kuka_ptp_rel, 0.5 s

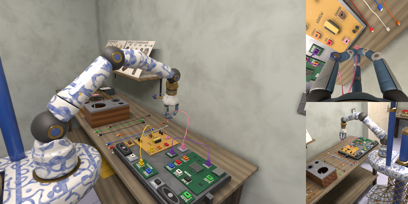R joints -9 44 -15 70 23 63 -22, 653 42 183, 10 16 -98, 98 18 13, 1, tips 0 -9 147, 9 5 148, -6 4 146. Torso joints 563. Base. Camera 17 -637 588, 57 75 -33, 80 -60 2

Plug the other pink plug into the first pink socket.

PTP_REL {A1 -3.22, A2 3.32, A3 -2.74, A4 3.17, A5 -5.50, A6 -4.42, A7 3.10}
GRIP(0.0)
SET_index({index_x 0.5, index_y 0.0, index_z 1.4})
